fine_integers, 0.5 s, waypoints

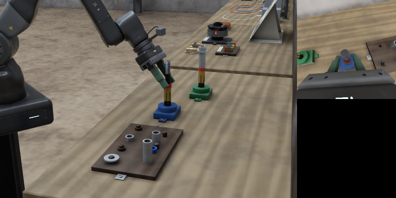R 382 444 116, 53 30 -79, 50 -87 0, 43. Camera 1432 -344 538, -78 53 -34, 56 83 -1
38175,44390,11602,-27294,-7316,-9381,4255

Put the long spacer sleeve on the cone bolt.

36571,43226,12528,-27308,-7186,-9417,4248
